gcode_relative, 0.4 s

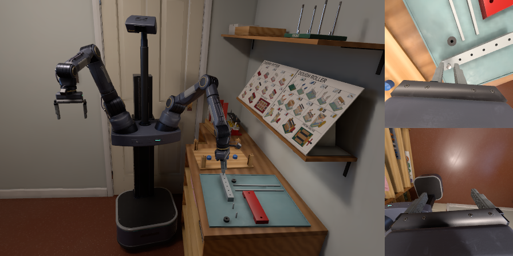R 363 -399 350, 0 0 -100, 0 -100 0, 110. L 555 375 72, 12 13 -98, 76 -64 1, 25. Base. Camera 1605 -179 772, -88 29 -37, 29 95 7

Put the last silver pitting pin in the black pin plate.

T2 G91 G1 X-0.1 Y0.0 Z-5.1 A0.1 B0.3 C0.0 S7.6
